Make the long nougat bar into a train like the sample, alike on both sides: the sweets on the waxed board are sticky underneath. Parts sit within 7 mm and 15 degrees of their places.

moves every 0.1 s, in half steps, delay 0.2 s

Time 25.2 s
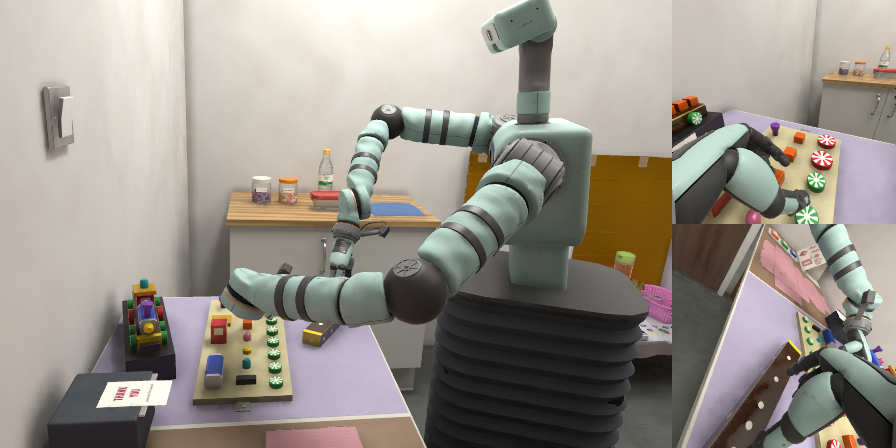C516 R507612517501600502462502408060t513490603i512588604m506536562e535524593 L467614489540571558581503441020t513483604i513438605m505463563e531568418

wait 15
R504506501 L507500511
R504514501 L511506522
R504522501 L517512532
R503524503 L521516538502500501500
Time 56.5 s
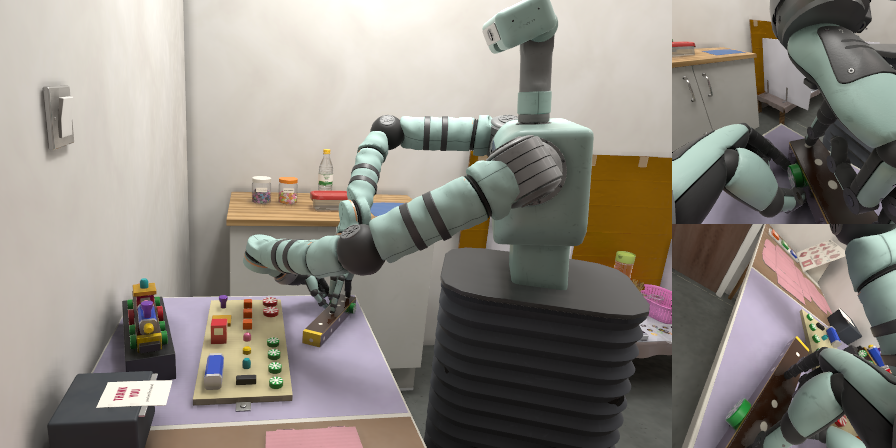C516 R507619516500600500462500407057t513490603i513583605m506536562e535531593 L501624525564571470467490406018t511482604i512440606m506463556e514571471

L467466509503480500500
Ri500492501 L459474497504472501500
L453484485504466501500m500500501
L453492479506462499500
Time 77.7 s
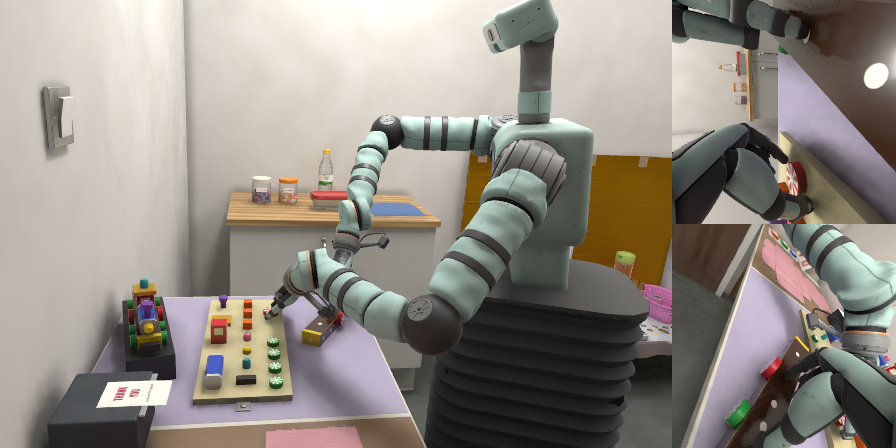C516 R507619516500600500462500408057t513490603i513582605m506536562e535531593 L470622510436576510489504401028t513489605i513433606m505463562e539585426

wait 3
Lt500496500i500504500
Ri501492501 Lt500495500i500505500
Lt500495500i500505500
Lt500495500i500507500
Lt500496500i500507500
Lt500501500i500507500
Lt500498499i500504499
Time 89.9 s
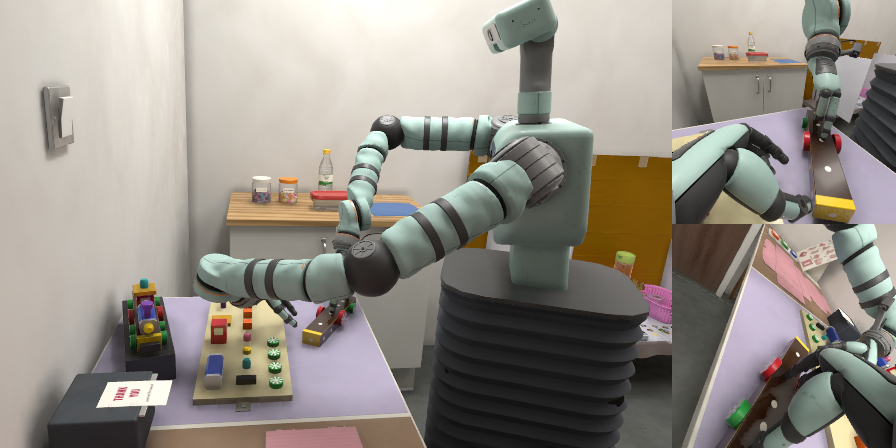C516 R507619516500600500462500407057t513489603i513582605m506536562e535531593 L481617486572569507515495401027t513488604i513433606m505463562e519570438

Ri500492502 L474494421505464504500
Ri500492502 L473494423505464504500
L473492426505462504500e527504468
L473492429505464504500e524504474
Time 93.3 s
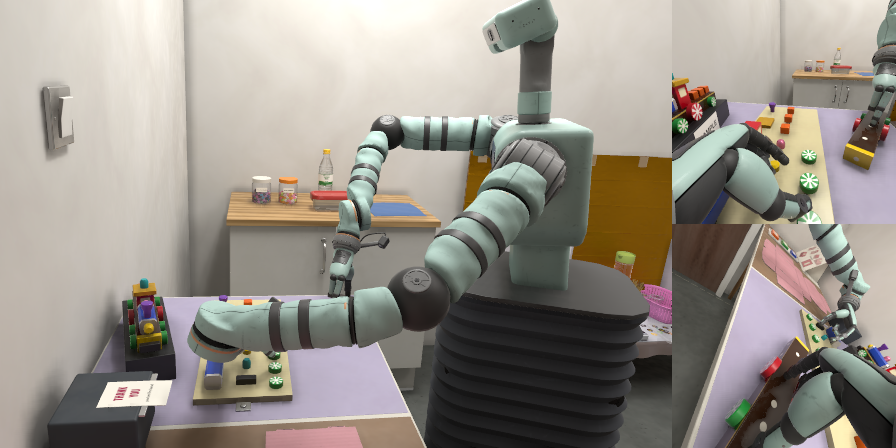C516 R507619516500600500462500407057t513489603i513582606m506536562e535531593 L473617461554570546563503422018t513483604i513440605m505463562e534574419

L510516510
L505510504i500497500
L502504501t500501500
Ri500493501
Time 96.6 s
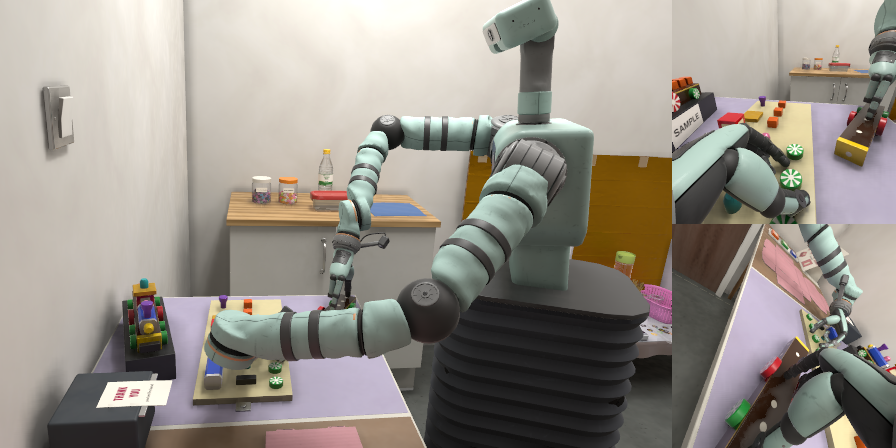C516 R507619516500600500462500407057t513489603i513582605m506536562e535531593 L476622464554570547563503422017t513481605i513440605m505463563e536576420

Lt499496500i500504500
Lt499496500i500505500
Lt499501500i500505500
Lt499497499i500503499m500500499
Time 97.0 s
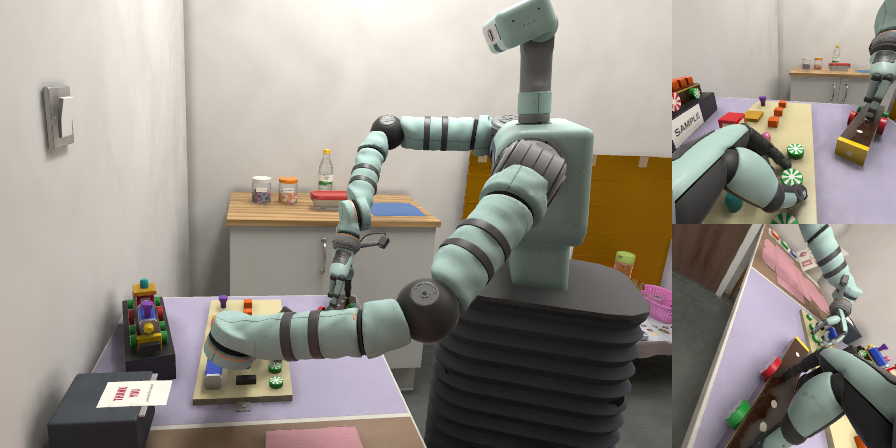C516 R507619516500600500462500407057t513489603i513582605m506536562e535531593 L476622464554570547563503422010t513477605i513444605m505463563e536576420

Lt500492498i501506498m500500497
Lt500492498i501504498
Lt500495499i501502499m500500497
Lm500500497
hold
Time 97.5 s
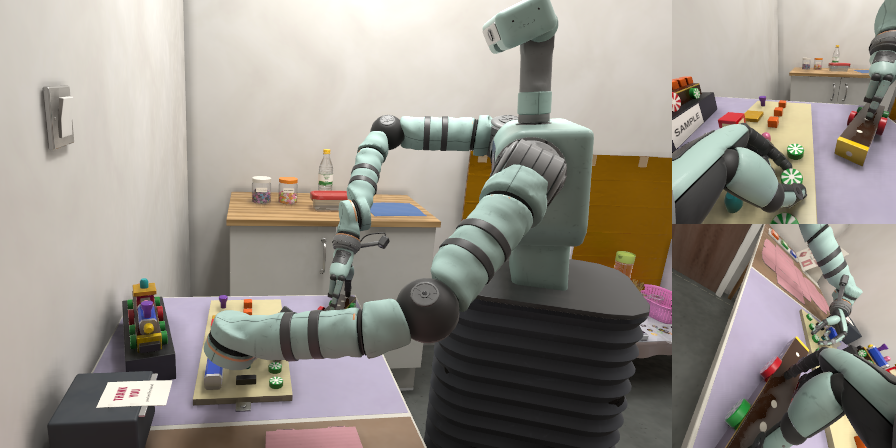C516 R507619516500600500462500407057t513489603i513582605m506536562e535531593 L476622464554570547563503422009t513476605i513445605m505463560e536576420

Li500504499
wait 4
L499498504
L498496506
L496494507
Ri501492501 L496494507
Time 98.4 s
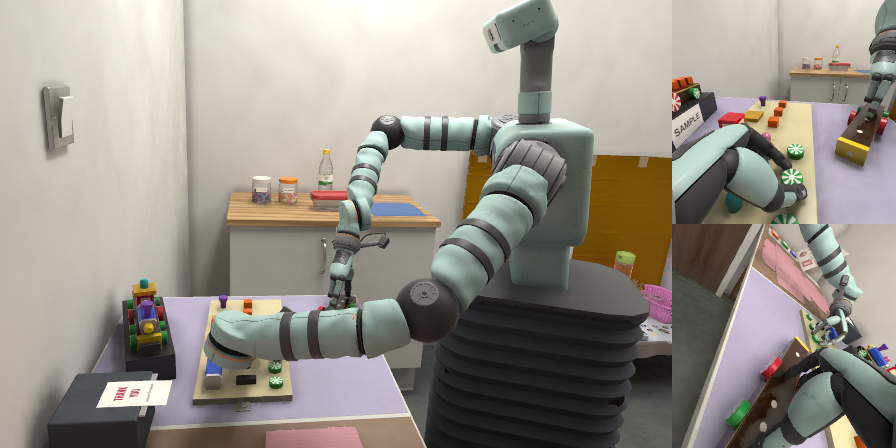C516 R507619516500600500462500407057t513489603i513582605m506536562e535531593 L476622465554570547563503422010t513477605i513445605m505463558e535576420

L499490504499502502500
L500482503498502506500
Ri501492502 L506476502499506514500
L515472504498512524500
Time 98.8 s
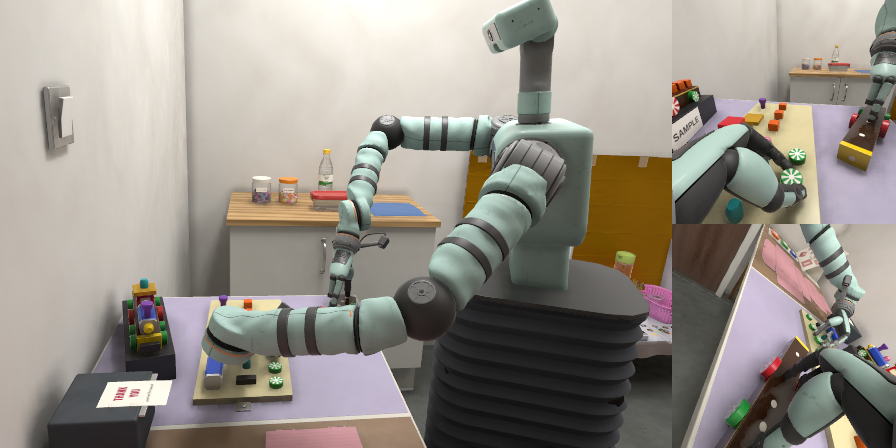C516 R507619516500600500462500408057t513489603i513582605m506536562e535531593 L475620466553572545562504422010t513477605i513445605m505463558e535576420

L524476509496516530500
L533486514496516533500
Ri500492501 L538490513496516533500
L541492513496518533500
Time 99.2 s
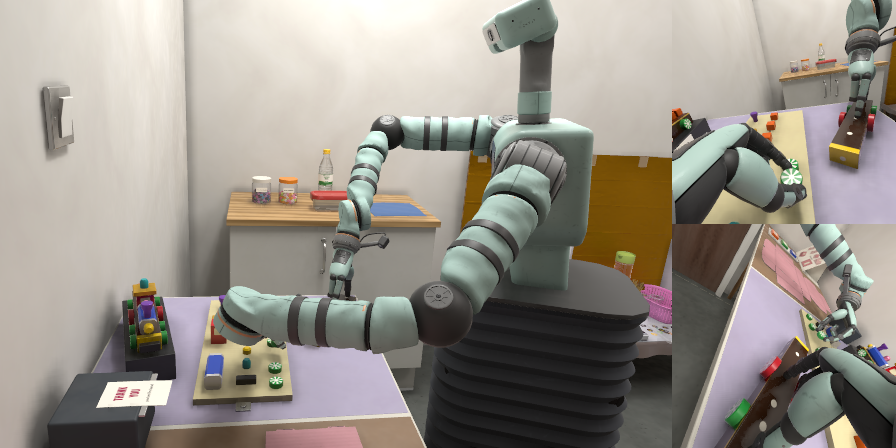C516 R507619516500600500462500408057t513489603i514582606m506536562e535531593 L479616467540583538551514415010t513477605i513445605m505463558e542576414

L541494516496518533500t501494498m500500499
L540494517497516532500t501493498i501505499m500500498
L541494516497516532500t501494499i501504500
L541496516496518533500i500506499
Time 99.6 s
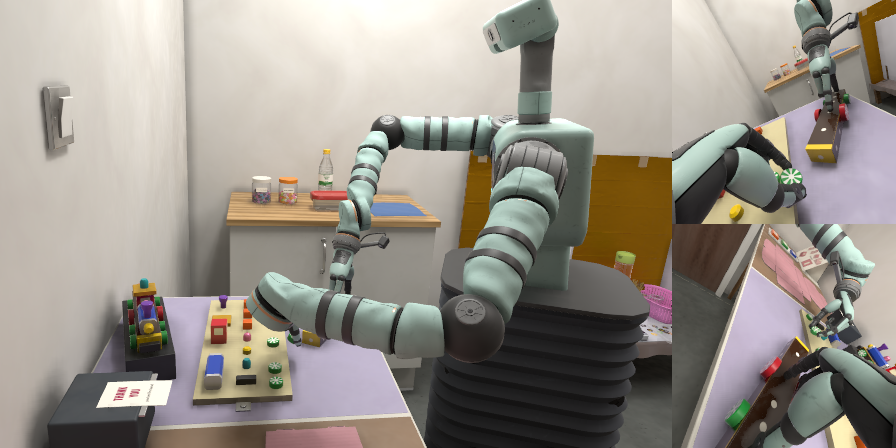C516 R507619516500600500462500408057t513489603i513582605m506536562e535531593 L487616470522592531536522409009t513476604i513445605m505463557e551579410

L540496517496518533500t500497499i500504499
L537498518497516532500t500497499m500500501
L536500519497516532500
L536502522496516533500
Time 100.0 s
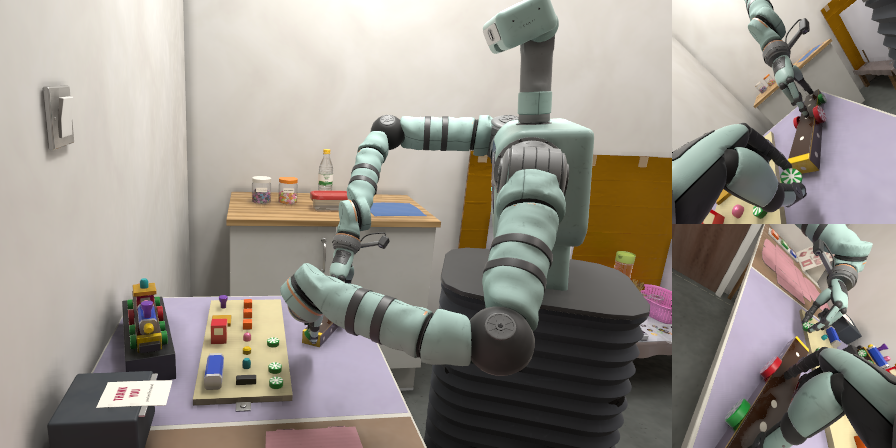C516 R507619516500600500462500408057t513489603i513582605m506536562e535531593 L495615473501596527517526405009t513476604i513445605m505463556e561582408

L534504525496516533500
L530506527495518532500
L528508529496518530500
L527510530497516532500e539530525
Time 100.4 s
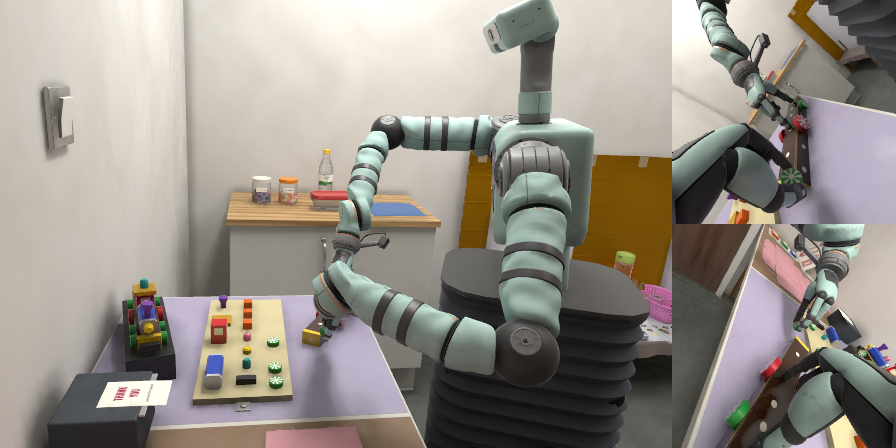C516 R507619516500600500462500408057t513489603i513582605m506536562e535531593 L502617478480595524499524403009t513476604i513445605m505463556e570587410

L527510530496516533500e542532527
L527510530496516533500
L527510530496516533500
L525510529496516533500
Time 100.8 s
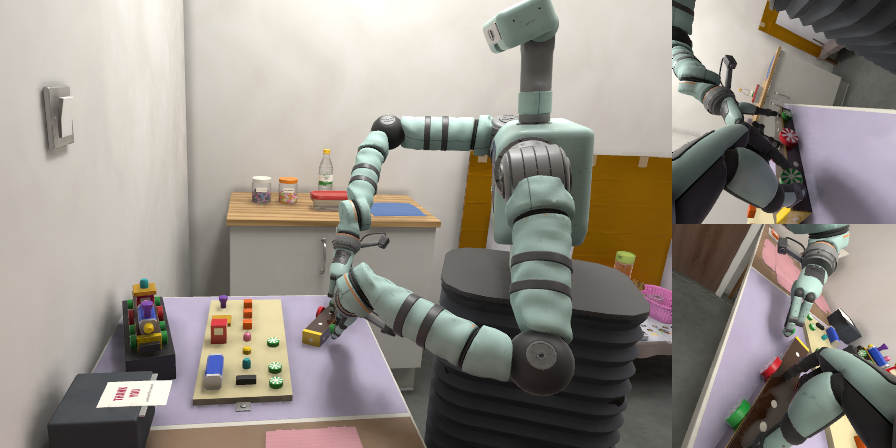C516 R507619516500600500462500408057t513489603i513582605m506536562e535531593 L507619485460588525481519404009t513476604i513445605m505463556e578593415

L518512528496518533500
L508514525495518532500
L499514517496514527500
L493512512498510522500
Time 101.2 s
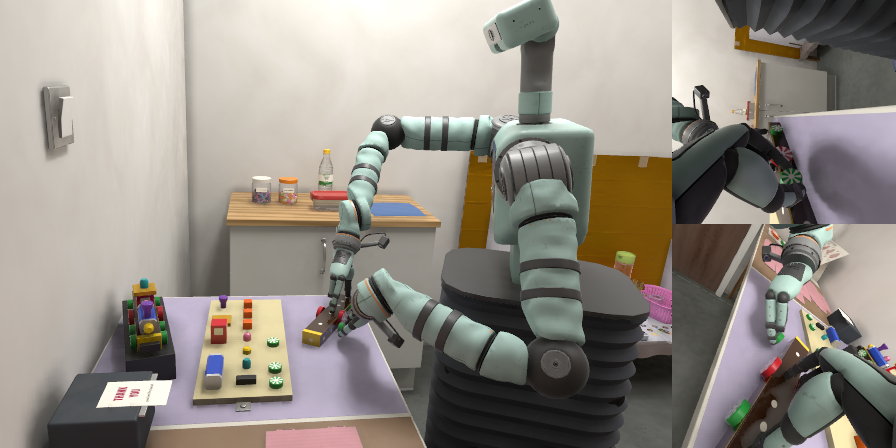C516 R507619516500600500462500408057t513489603i513582605m506536562e535531593 L510622491443577529465509407009t513476604i513445605m505463556e586597420

L492506506499506514500
hold
hold
hold
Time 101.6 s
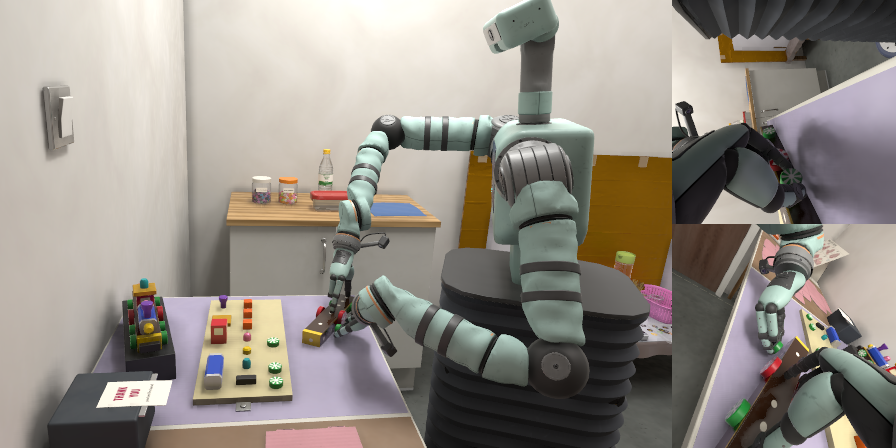C516 R507619516500600500462500408057t513489603i513582605m506536562e535531593 L508624492436570531460503409009t513476604i513445605m505463556e587598422

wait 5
L496498502
L492498504
L491498505e490506510
L489498504
L491498505
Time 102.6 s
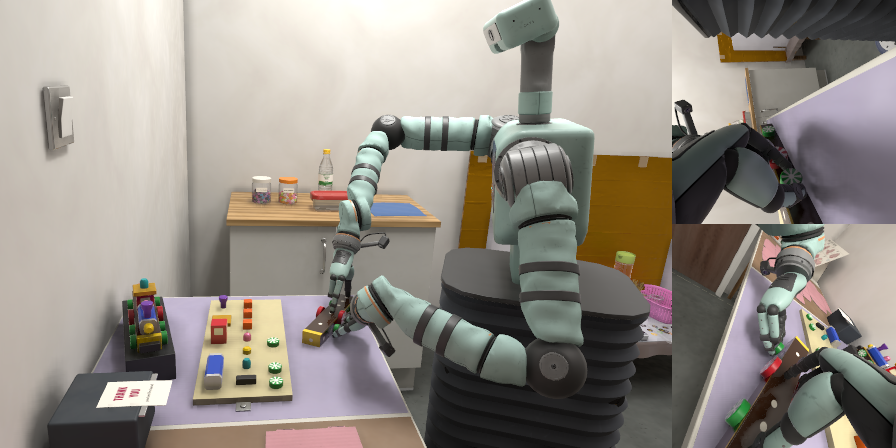C516 R507619516500600500462500408057t513489603i513582605m506536562e535531593 L507624493436571531460503409009t513476604i513445605m505463556e585599423

L495498503
hold
hold
L497498503t499495499
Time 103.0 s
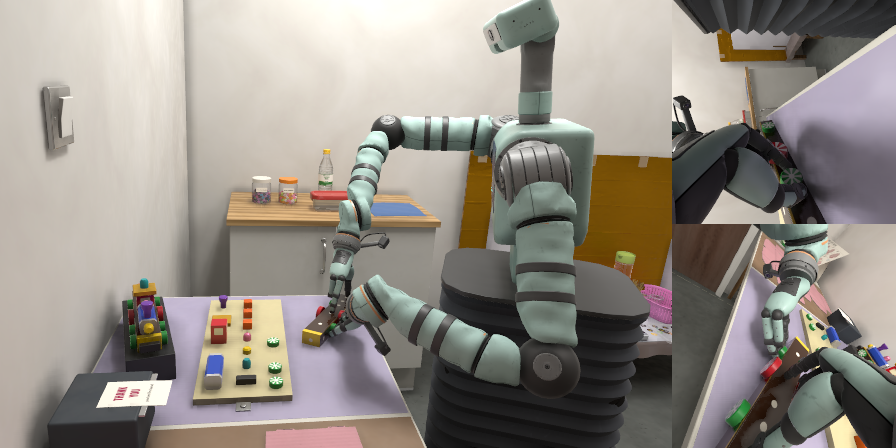C516 R507619516500600500462500408057t513489603i513582605m506536562e535531593 L505624493436571531460503409009t514476604i513445605m505463557e584599424

Li501505499
Lt499494499m500500499
Ri502492501 L499498502t499497499i500503499
L502498501t500499500i499500500m500500501
Ri502492502 Lt500501500i500499500m500500501
L502498501t500502500i500498500
Lt500503500i500498500
L503498500t500503500i500497500
L506494499t500504500i500497500
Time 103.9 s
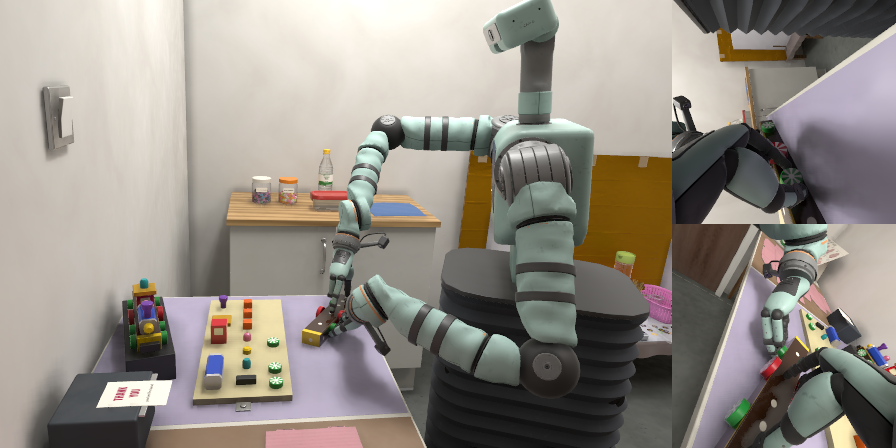C516 R507619517500600500462500408058t513489603i513582606m506536562e535531593 L505624493436571531460503409012t514478604i513443605m505463557e584599424

Ri501492501 L511486496m500500502
L516476490500496500500t499502500i500498500m500500504
L518464484500488500500m500500504
L499462479500480500500t499501500m500500503
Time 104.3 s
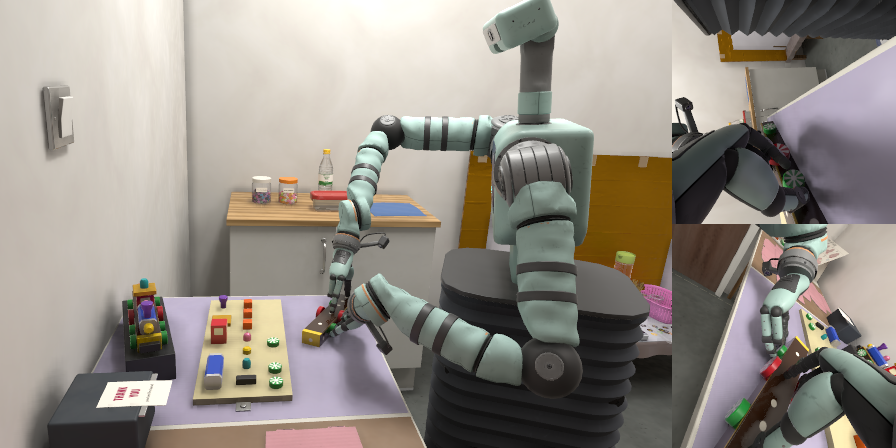C516 R507619516500600500462500408057t513489603i513582606m506536562e535531593 L507622492436571530460503408017t514481604i513440605m505463558e586598422

L455470473500472500500i500499500m500500502e490508512
L422478472500466500500e467516524
L411480473500462500500e456518528
L410478470500462500500e452516530
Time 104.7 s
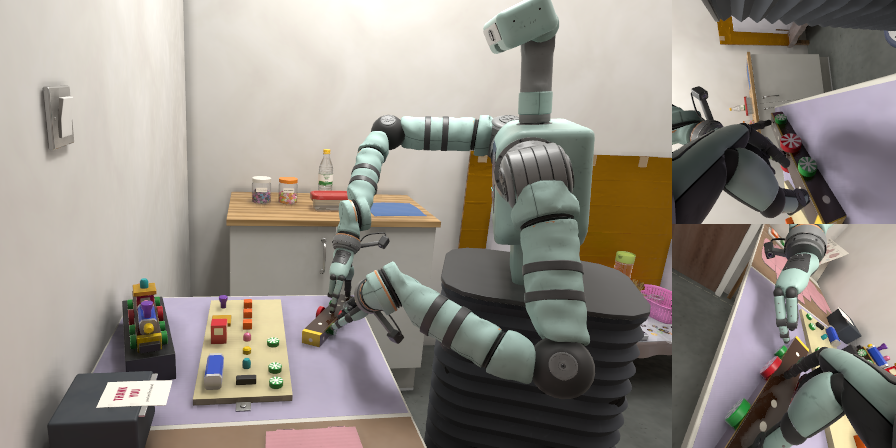C516 R507619516500600500462500408058t513489603i513582605m506536562e535531593 L502615487432571519476503403019t513482604i513439605m505464562e585599423

L410478470499462502500e449514533
Ri500492501 L419480472499464502500e450512532
L437484479499472502500e459508528
L459488487500482500500e472506521
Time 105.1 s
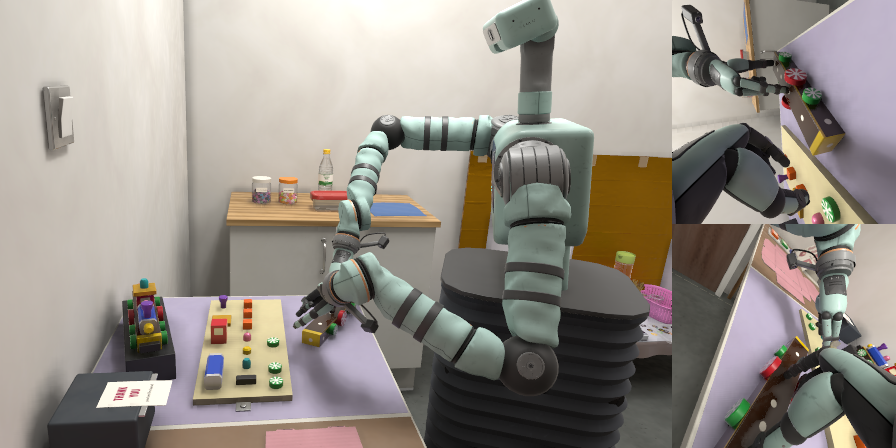C516 R507619516500600500462500408057t513489603i514582605m506536562e535531593 L482611479429571499504503400019t513482604i513438605m505464562e574601429

L481492495
L497496500
L502498501499500502500
Ri501492502 L502498501
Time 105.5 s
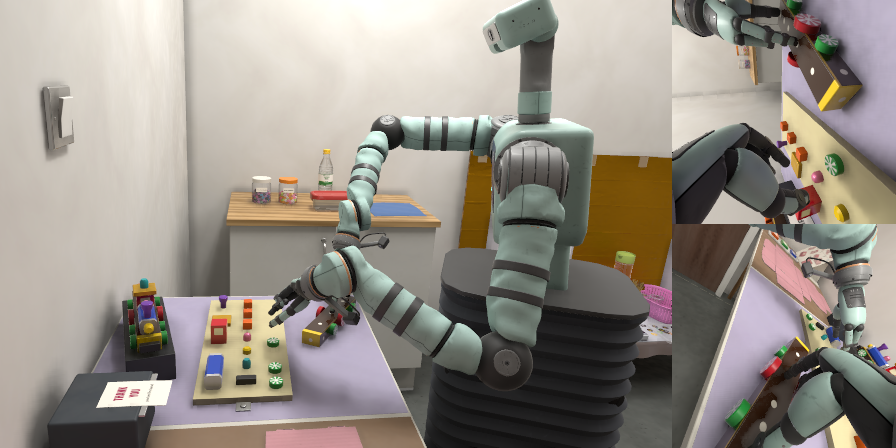C516 R507619516500600500462500408057t513489603i513582605m506536562e535531593 L474610476430571492515504401019t513482604i513438605m505464562e570602432

hold
hold
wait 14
L502508501t500501500i500499500
L503520503
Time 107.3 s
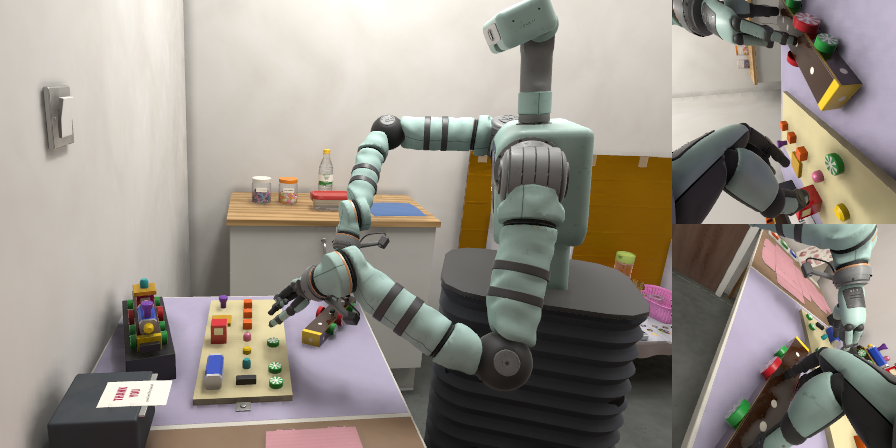C516 R507619516500600500462500408057t513489603i513582606m506536562e535531593 L475610476430571491515503401019t513482604i513438605m505464562e570602432

L504532501
L504540501
Ri500493501 L504538501
L504528501
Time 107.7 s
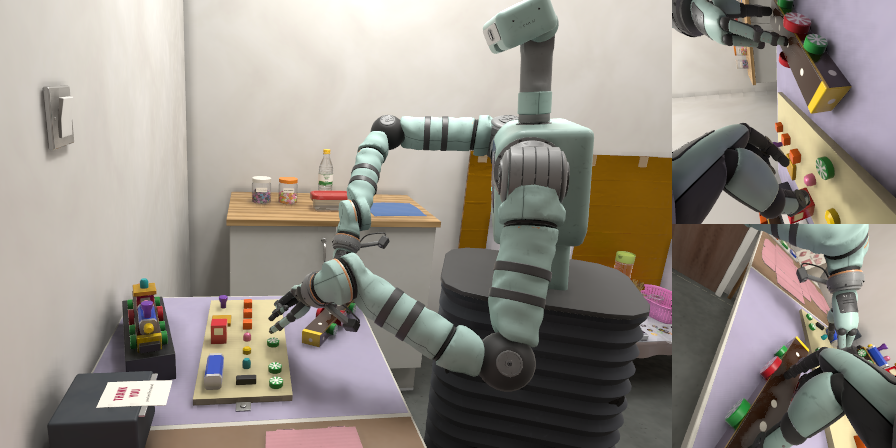C516 R507619516500600500462500408057t513489603i513582606m506536562e535531593 L475616476430571491515503401020t513483604i513437605m505464562e573603433

L502518501
Ri501493501 L502510501
hold
hold
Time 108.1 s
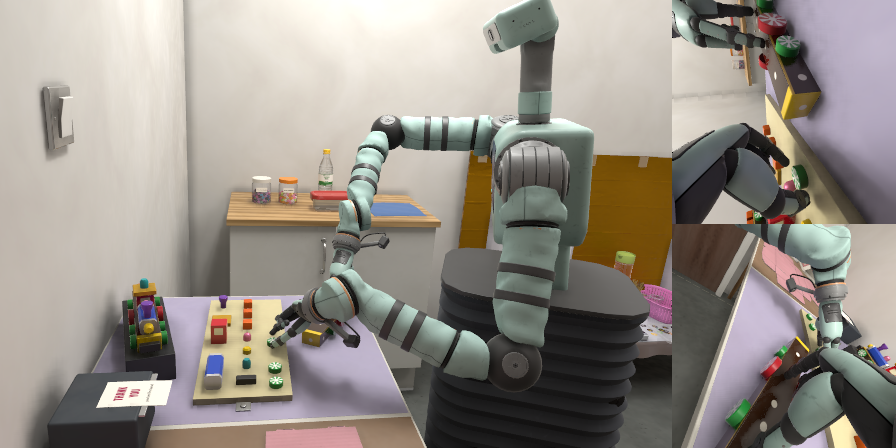C516 R507619516500600500462500408057t513489603i513582605m506536562e535531593 L475622477430571492515503401020t513483604i513437605m505464562e575604434

Ri501492501
Ri501491502
hold
hold
hold
hold
Ri501492501
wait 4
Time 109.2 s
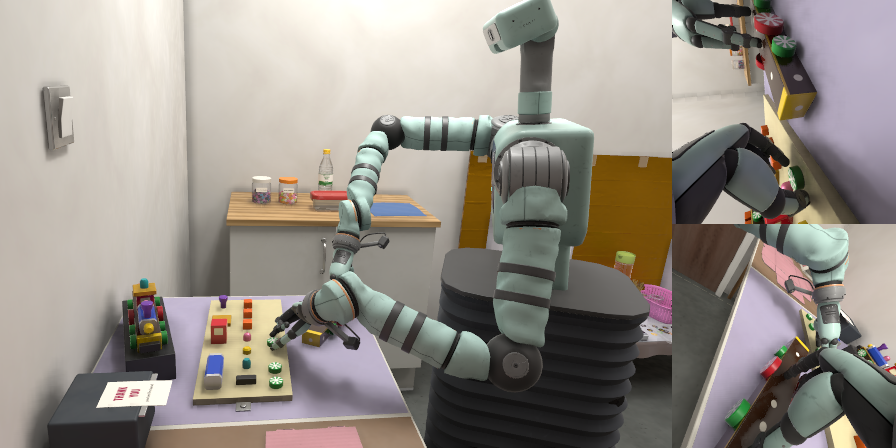C516 R507619516500600500462500408057t513489603i513582605m506536562e535531593 L475622476430571491515503401020t513483604i513437605m505464562e575604434

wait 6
L500498500t500499500
L500500500t500495500i500504500
hold
Lt500496500i500504500
Lt500496500i500504500
Lt500496500i500504500
Lt501496500i500504500
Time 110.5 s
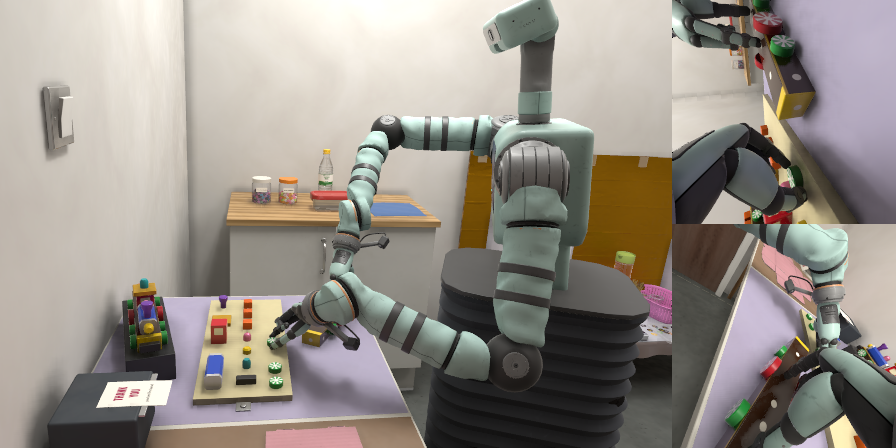C516 R507619516500600500462500408057t513489603i513582605m506536562e535531593 L475622476430571491515503401013t512479604i513442605m505464562e575604434

Lt501501500i500504500
Li500504500
Lt501496499i500503499
L499496504t501491498i501505498m500500498e500504510
L499496507m500500497
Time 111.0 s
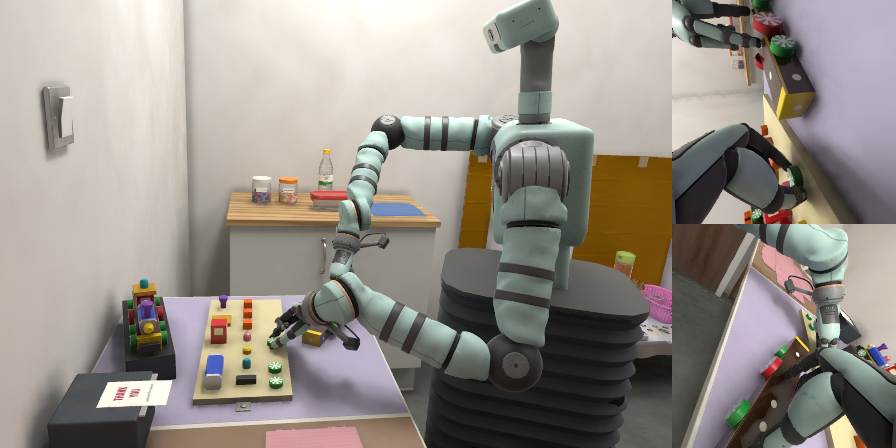C516 R507619516500600500462500408057t513489603i513582605m506536562e535531593 L475622476430571491515503401012t512479605i513446606m505464562e575604434

L501494508t501491498
L501492508t500495499i500504499m500500497
L499486504500500497500t500496499i500504499
L499480502499502492500m500500498
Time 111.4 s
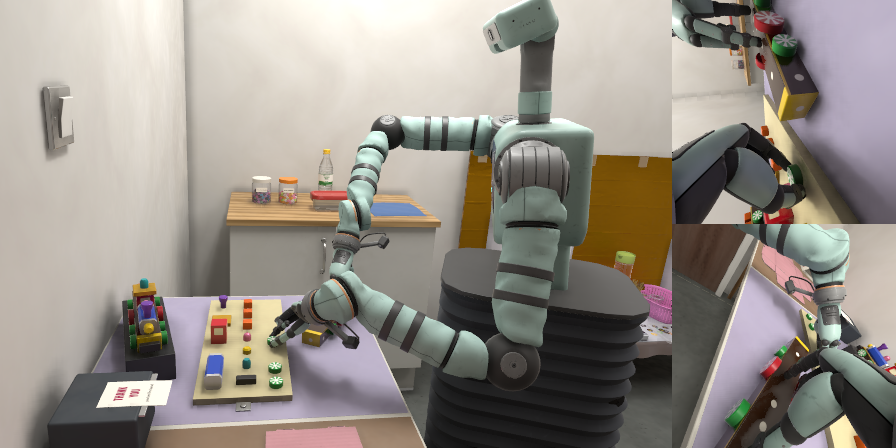C516 R507619516500600500462500408057t513489603i513582605m506536562e535531593 L475622478430571491515503401009t513476604i513445605m506463559e574604436

L500476503497504482500
L501474506495506472500
L504478511494508466500
L509484518494508464500e435474488
